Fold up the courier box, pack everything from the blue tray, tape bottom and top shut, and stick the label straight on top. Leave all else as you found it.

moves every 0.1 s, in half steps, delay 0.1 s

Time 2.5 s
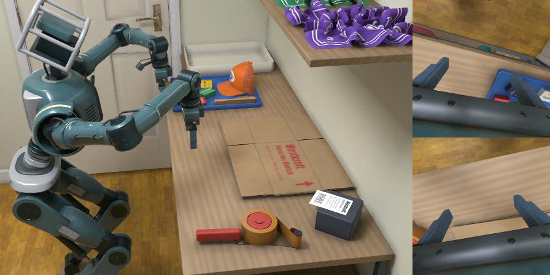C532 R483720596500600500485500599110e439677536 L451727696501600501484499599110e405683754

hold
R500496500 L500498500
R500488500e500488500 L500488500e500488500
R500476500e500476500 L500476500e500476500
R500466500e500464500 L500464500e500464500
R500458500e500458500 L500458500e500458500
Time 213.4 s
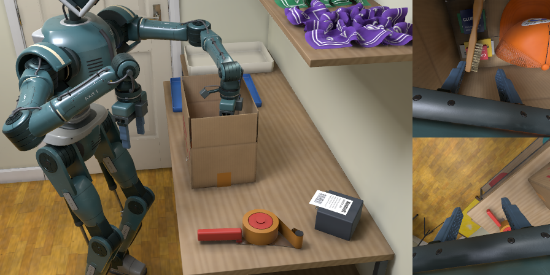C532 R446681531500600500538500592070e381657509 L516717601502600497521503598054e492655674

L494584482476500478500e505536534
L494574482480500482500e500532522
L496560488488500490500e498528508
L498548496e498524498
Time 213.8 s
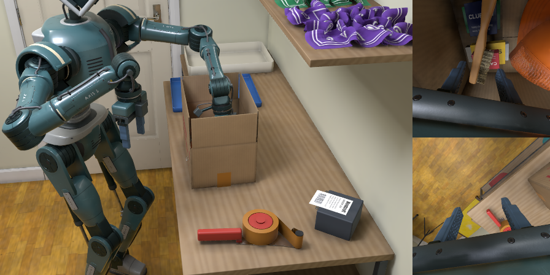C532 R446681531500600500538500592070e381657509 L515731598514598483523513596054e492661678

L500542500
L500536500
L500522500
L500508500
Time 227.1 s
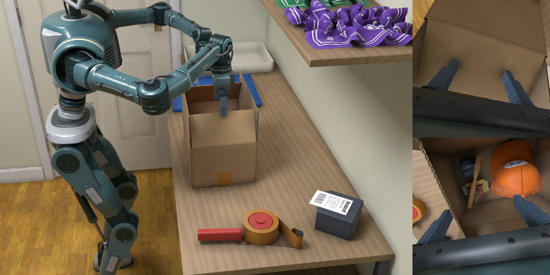C532 R508697609500600499487501599110e462658552 L502704653514577437598500522080e451661748

R495550540 L503550471
R498552531 L501552482
R498552523 L500550490
R499552518 L499542496
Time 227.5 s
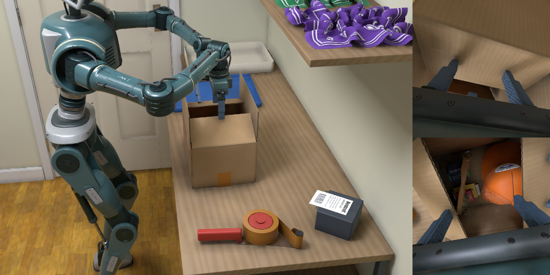C532 R507706617500600500486500599110e464662556 L502712648514576437598500522080e453664744

R499546518503500493500 L498530498
R499536518503500485500
R498530513505500481500 L498512500
R499528506503500481500 L499502504
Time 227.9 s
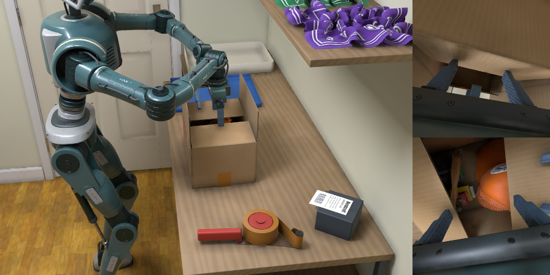C532 R506713620505600500487500599110e463665556 L502716647515576437598499522080e453666744

R500518502502500489500 L498468521500492502500
R500508500 L500426535500482502500
L516402540498476500500e486438535
L530394531496472499500e491438526
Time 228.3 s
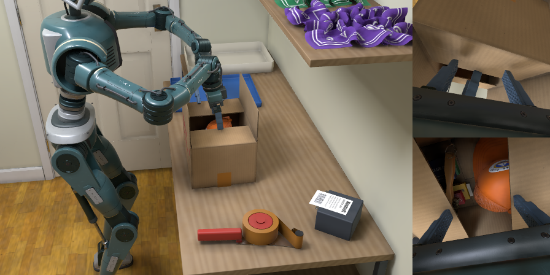C532 R506717621514599502486500599110e462667554 L502709651518576438596500528080e451661747

L541396525493470497500e491440516
L547402524493472497500
L564418518493472497500
L582446513496474499500
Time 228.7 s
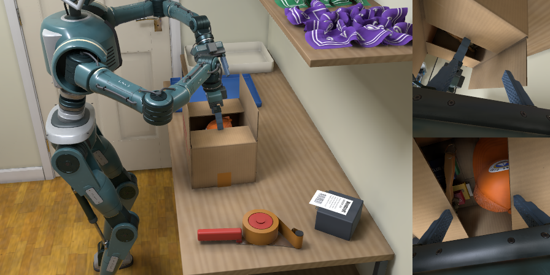C532 R506717621514599502486500599110e462667554 L509687656532573440588499547080e449649751

L600474504498474498500
L611490497498476498500e529494440
L612502489498480498500
L607512482500484500500
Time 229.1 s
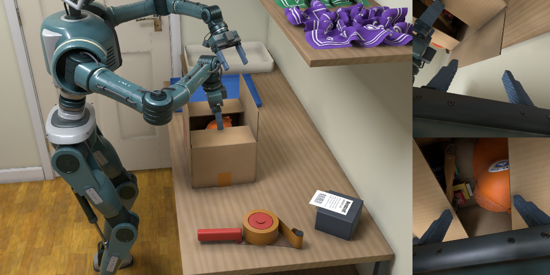C532 R506717621514599502486500599110e462666554 L532679658545571445577500564080e456646738

L584536470
L557556465
L511560470
L473548477
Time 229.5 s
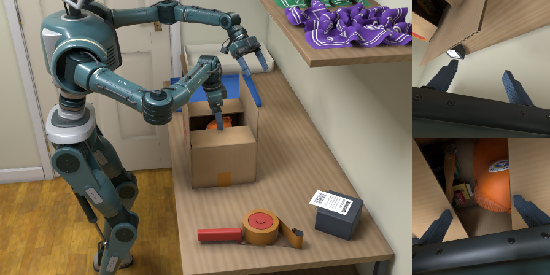C532 R506717621514599502486500599110e462667554 L547684653547571448574501567080e460651725

R500502500500500498500 L450526485500504498500e491500538
R500502500501500496500 L445514488500510498500e493498538
R500502500501500494500 L443514488500516500500e492502534
R500502500501500494500 L443516486500518500500e491504530
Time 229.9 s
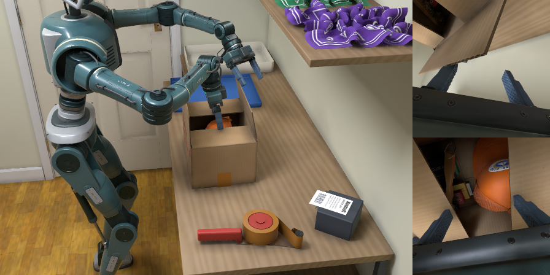C532 R506717621515599502486500599110e461666553 L539690649547570446575500566080e459653730

R502502498501500494500 L442524484500518500500
R502502498501502494500 L446530482500520500500
R502502498501502494500 L450540483502520502500
R502504498501500494500 L457542486502520502500
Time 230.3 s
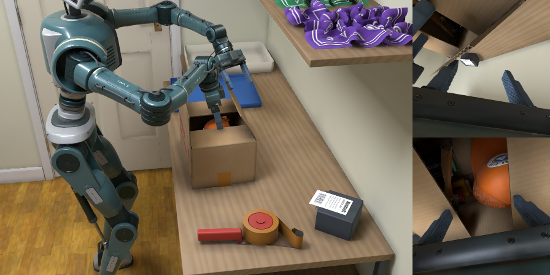C532 R506717621520598503486500599110e461667552 L529694647541570441582500557079e457654735

L470530489
L485516495
hold
hold
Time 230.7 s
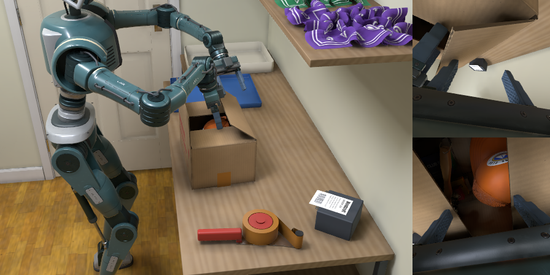C532 R506716621522598503486500599110e460667551 L523699645536570439587499550079e457658737

R495474495499500506500 L494510499500502502525
R488446490498498513500 L492514501499502504500
R484428491497496515500 L493516503499500504500
R482426491497496515500 L493520503499500504500
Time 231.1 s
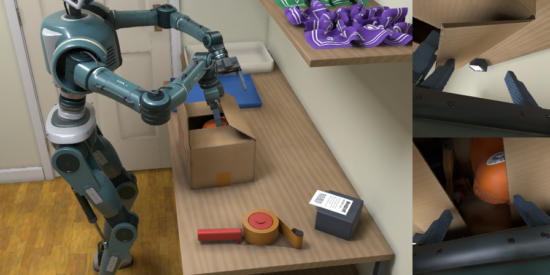C532 R504709620516599503485500599110e461663552 L523700646535570438587502550099e456659738

R480422492497496517500e507462503 L487534498498504509500
R477422488497498517500e507460505 L485550497496508513500
R473424485497500515500e502456498 L485562497497508515500
R466430482498500513500e492450489 L489566498498508513500
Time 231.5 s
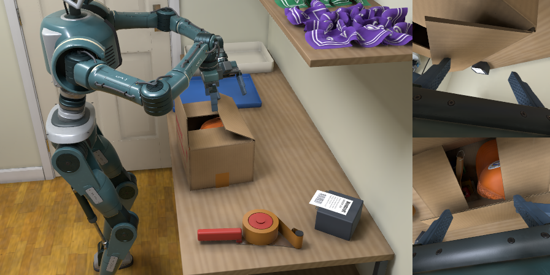C532 R500695618506600501483500599110e462657552 L521705645530570435587508548104e456663738

R455440478500500508500e479446473 L491566496498508511500
R446456473e471460467 L493564495498508511500
R464476482e479478477 L498544498
R486492492 L498532502
